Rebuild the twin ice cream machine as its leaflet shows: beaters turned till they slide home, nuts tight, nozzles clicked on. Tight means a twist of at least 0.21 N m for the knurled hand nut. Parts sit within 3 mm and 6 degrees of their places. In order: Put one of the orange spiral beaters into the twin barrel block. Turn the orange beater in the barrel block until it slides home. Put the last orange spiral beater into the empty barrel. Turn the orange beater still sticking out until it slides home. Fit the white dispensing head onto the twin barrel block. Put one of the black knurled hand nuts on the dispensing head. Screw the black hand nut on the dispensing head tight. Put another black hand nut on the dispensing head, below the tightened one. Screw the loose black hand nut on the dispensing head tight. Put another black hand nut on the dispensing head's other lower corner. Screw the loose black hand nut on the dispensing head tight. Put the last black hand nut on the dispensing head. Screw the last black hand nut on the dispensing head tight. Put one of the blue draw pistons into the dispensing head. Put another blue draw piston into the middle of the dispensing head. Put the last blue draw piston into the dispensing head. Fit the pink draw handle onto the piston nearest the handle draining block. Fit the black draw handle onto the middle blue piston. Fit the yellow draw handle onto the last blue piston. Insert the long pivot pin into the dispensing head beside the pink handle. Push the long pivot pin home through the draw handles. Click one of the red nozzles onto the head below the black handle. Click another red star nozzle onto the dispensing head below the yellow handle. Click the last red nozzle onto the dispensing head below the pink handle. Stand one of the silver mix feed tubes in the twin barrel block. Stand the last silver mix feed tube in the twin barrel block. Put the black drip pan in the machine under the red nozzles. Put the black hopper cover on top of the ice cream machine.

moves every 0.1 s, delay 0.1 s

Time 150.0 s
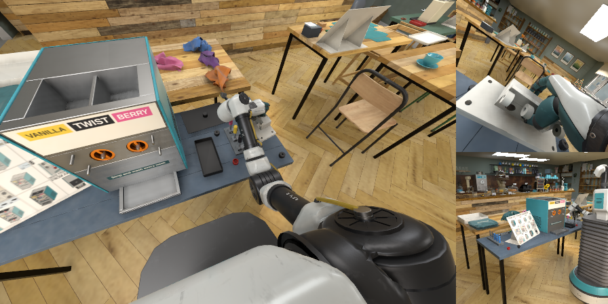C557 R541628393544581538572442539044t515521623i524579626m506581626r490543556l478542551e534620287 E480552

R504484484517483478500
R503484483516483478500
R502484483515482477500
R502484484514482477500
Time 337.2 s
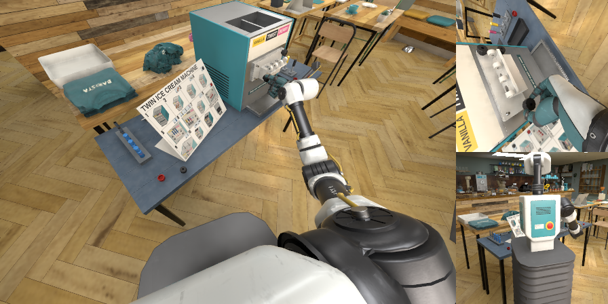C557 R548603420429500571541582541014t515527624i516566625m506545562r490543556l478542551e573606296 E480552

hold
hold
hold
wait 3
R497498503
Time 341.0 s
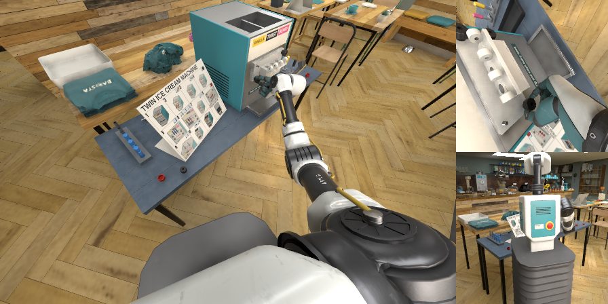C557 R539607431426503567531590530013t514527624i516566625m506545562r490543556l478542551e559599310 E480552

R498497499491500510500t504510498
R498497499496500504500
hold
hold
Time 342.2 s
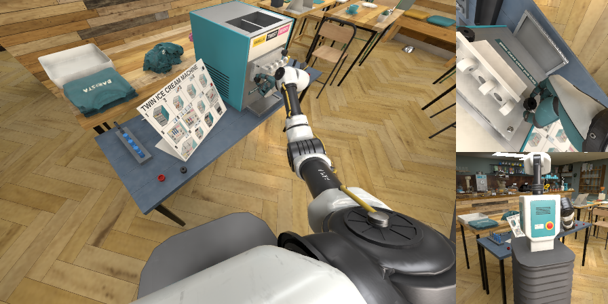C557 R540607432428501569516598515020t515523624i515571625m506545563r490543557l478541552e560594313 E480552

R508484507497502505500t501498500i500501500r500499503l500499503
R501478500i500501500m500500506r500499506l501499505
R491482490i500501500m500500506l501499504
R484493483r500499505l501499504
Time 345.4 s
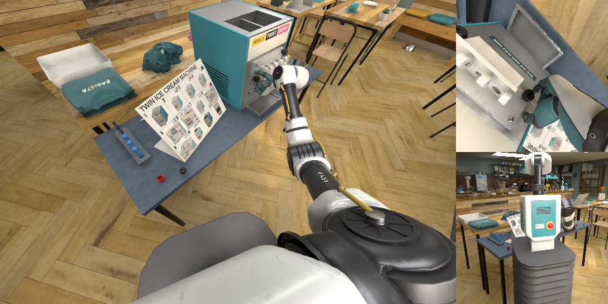C557 R534604426430500571512598513023t515521624i515575625m507543574r490540566l479539559e560599309 E480552

R510525509i500497500
R517509517i500501500
R520495519
R519490516
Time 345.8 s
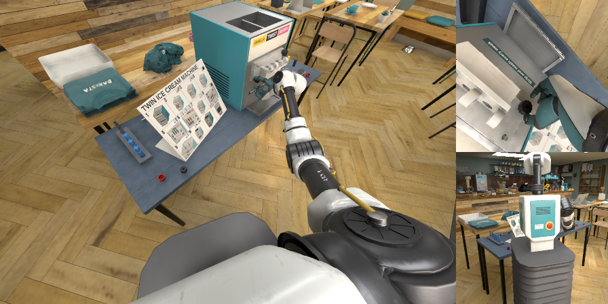C557 R539610432429499570511599513028t509515624i515573625m507543574r490540566l479539559e559594314 E480552

R510478509t507506500
R499467498t504505500
R489471488t501501500
R483487481
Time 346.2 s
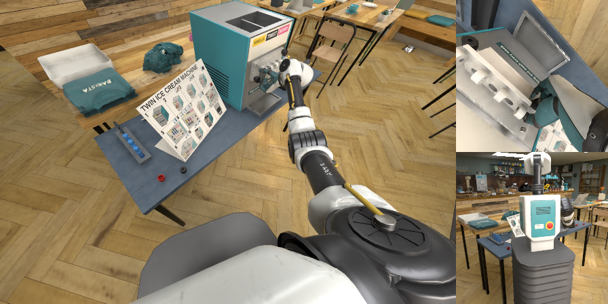C557 R541601433430500571512599512023t516521624i515576626m507543574r490540566l479539559e560591315 E480552

R478500479t499499500
R475507477i497493499
R483517484i497486499
R497527497i500488499
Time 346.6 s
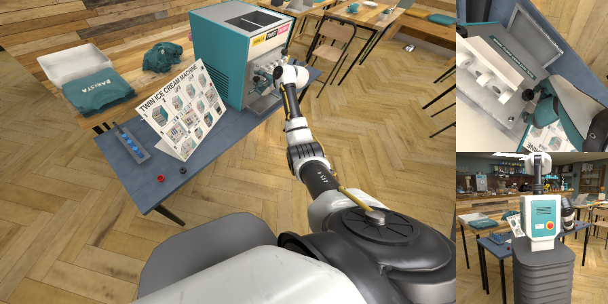C557 R534604426430500571512598512023t515520624i515574625m507543574r490540566l479539559e560599309 E480552

R510526509i500498500
R517509517i500502500
R520496519
R519493517t504503500
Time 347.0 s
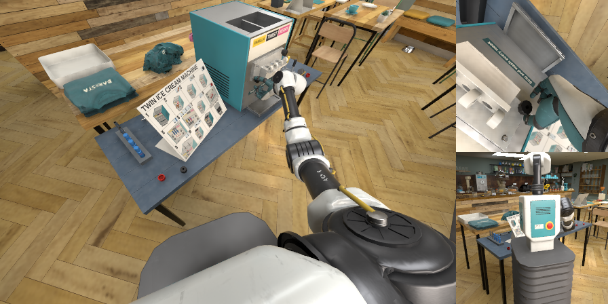C557 R539610432429499570511599513028t510515624i515573625m507543574r490540566l479539559e559594314 E480552

R512495511t507507500
R505497504t505507500
Rt501502500
Rt499500500
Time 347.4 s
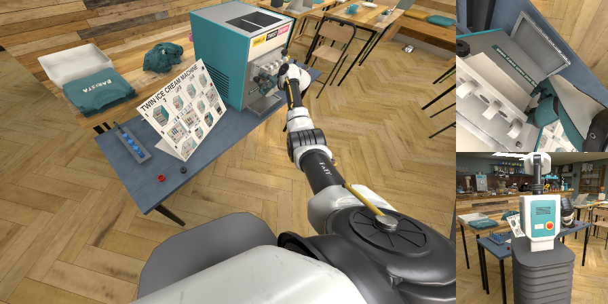C557 R543610435429500571512599512021t516522624i515573625m507543574r490540566l479539559e558589317 E480552

hold
Rt499499500
R499495498
R497480496
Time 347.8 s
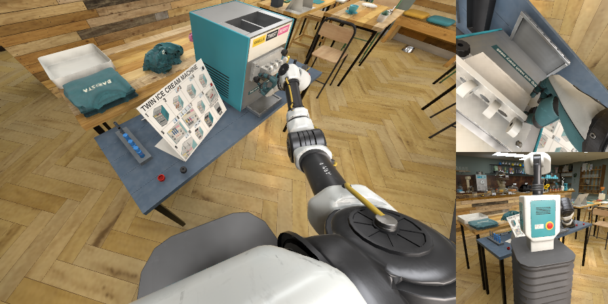C557 R543609435429500571512599512022t515521624i515573625m507543574r490540566l479539559e558589317 E480552

R494467492
R488472487
R483488482
R478501479
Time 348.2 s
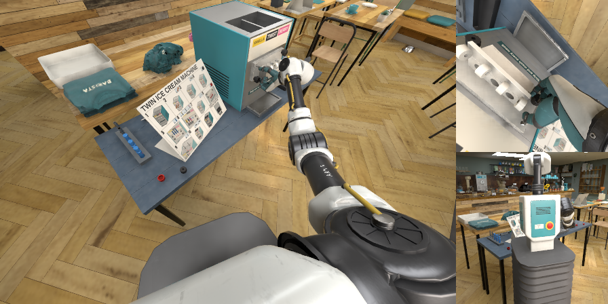C557 R540601432430500572513598512025t515521624i518579626m507543574r490540566l479539559e560593314 E480552

R475507477
R483516485i497487499
R498527498i499488499
R510526510i500497500
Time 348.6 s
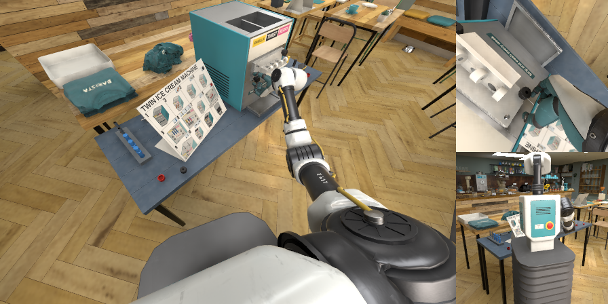C557 R535608427429500571512599512022t515520624i515572625m507543574r490540566l479539559e560599310 E480552

R517509517i500501500
R519496519
R518490516i500502500
R510478508t507506500
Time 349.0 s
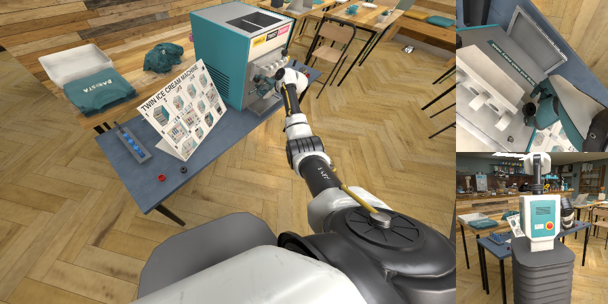C557 R541609434429499571512599512027t512516625i515573625m507543574r490540566l479539559e559591316 E480552

R500466498t505506499
R489471488t501502500
R483487482t499500500
R478501479
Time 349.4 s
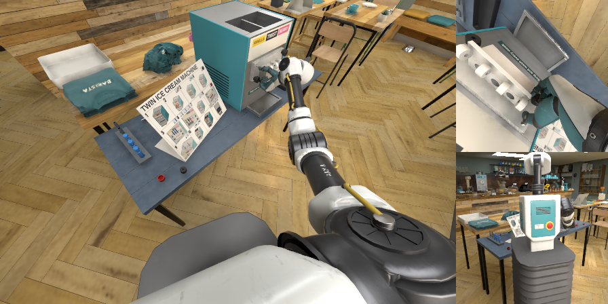C557 R540600432430500572513598512024t516521624i518578626m507543574r490540566l479539559e560592314 E480552

R475508477i496494499
R482518483i496487499
R497527496i499488499
R510526509i500498500
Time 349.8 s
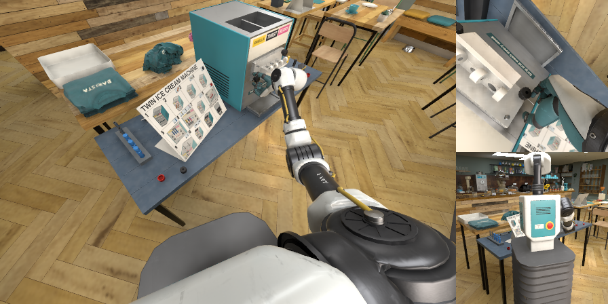C557 R535608427429500571512598512022t515521624i515572625m507543574r490540566l479539559e560600310 E480552

R517508517i500501500
R520495520
R519490517i500502500
R510478508t508506500
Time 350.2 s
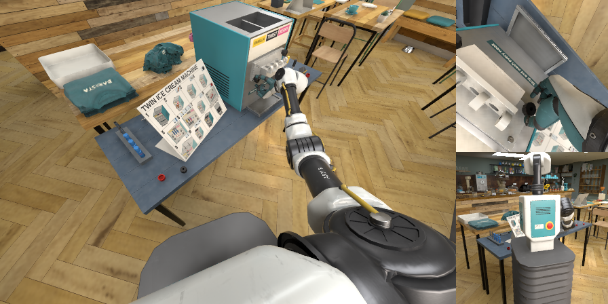C557 R541609434429499571512599513026t512516624i515573625m507543574r490540566l479539559e559591316 E480552

R499467498t505505500
R489471488t501501500
R483487481t499500500
R478499479i500497500
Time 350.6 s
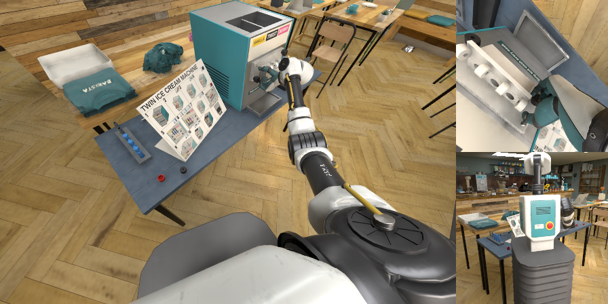C557 R540601432430500572513598512025t516521624i518580626m507543574r490540566l479539559e559592314 E480552

R475507477i497492499
R483516484i497486499
R498528497i499487499
R510526510i500497500
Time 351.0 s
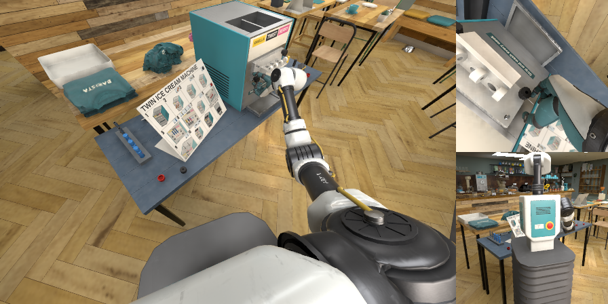C557 R534608428429500571512598512021t515521624i515571625m507543574r490540566l479539559e560599310 E480552

R517509517i500502500
R520495519
R519490516
R512476509t512505501
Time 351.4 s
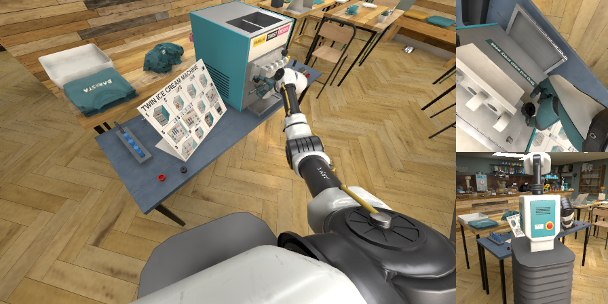C557 R541609434429499570512598513027t510516624i515573625m507543574r490540566l479539559e559591316 E480552

R500467499t509506500
R489471488t502502500
R482488481t499500500
R478500478
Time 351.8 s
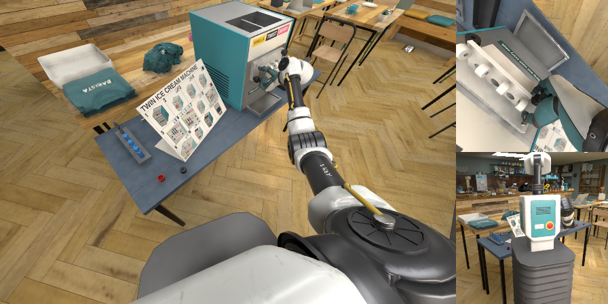C557 R540601432430500572513598512024t517521624i518578626m507543574r490540566l479539559e559592314 E480552

R475507477t498499500i498495499
R479522481i495492499
R489530491i494486499
R508523507i498495500
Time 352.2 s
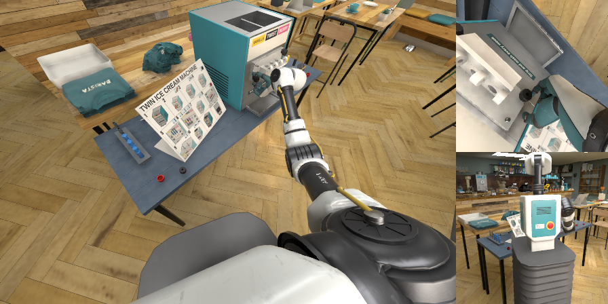C557 R534608427429500571513598513022t515520624i516572625m507543574r490540566l479539559e559600310 E480552

R517509517i499500500
R521496520i500502500
R519493517t503501500
R511487508t512504501
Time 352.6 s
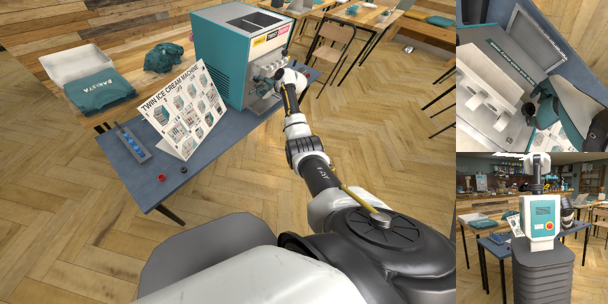C557 R541609435429499570512599513028t509515624i515573625m507543574r490540566l479539559e558591316 E480552

R500486497t510507500
R491488488t502502500
R488494486502500498500t499500500
R491499490512500488500
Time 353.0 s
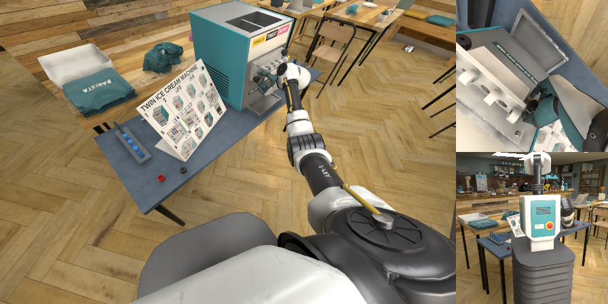C557 R539606432429500571513598513022t516521624i515573625m507543574r490540566l479539559e559594314 E480552

R495499495522500478500
R498499498523500478500
R499498498518500483500
R499497498510500491500
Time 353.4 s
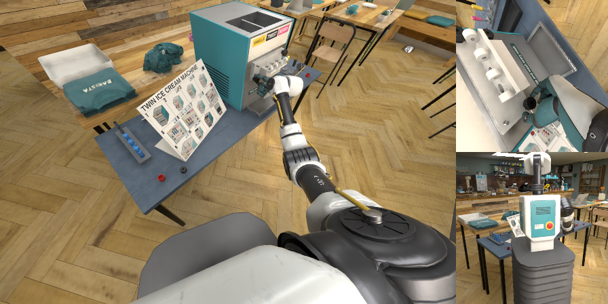C557 R538607431429500571538585538023t516520625i515573625m507543574r490540566l479539559e558602307 E480552

hold
hold
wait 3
R500499500
hold
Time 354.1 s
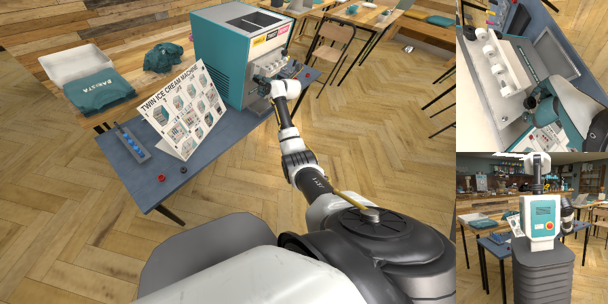C557 R538607431429500571540582540023t516520625i515573625m507543574r490540566l479539559e557603307 E480552

hold
hold
Rt500505500i500495500
hold
Rt500505500i500495500
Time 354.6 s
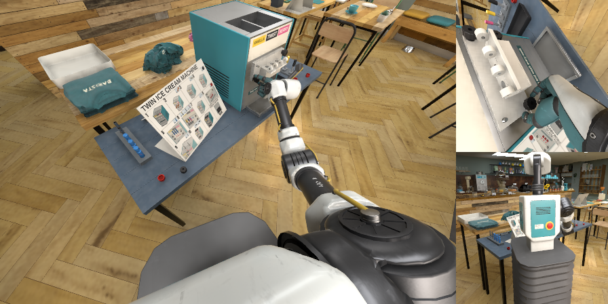C557 R538607431429500571540582540019t516523625i515571625m507543574r490540566l479539559e557603307 E480552

Rt500505500i500495500
Ri500499500
Rt499501500i500498500
Rt500511497i501487497m500500498r500500499l500500499
Rt502522493i504476492m500500497r500500497l501500497
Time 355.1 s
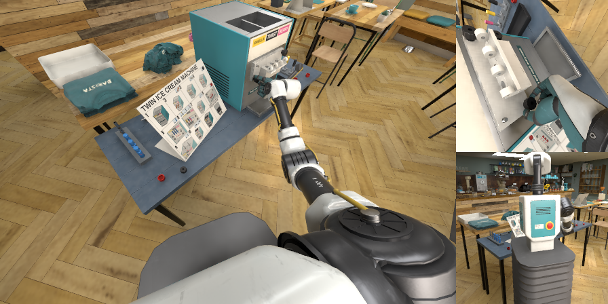C557 R538607431429500571540582540012t516528624i515567626m507543573r490540565l479539559e557603307 E480552

R499498498499500500500t503530488i505469487m500500497
R500497497496501504500m500500497r500500497l501501497
R501497496492501508500t502530488i504469487m500500497r500500497l501500497
R501497497489501511500m500500497l500500498
R501497497488500512500m500500497r500500497l500500498
